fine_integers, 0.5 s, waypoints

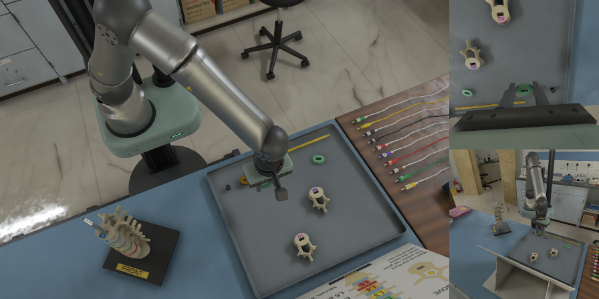R 442 289 96, 0 0 -100, -4 -100 0, 36. Base. Camera 732 115 904, -47 12 -87, 37 92 -7
44176,28889,9606,-31395,609,69,3637,0,0,0

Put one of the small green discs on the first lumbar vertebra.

45052,15135,22046,-31032,4907,143,20,0,-10,0
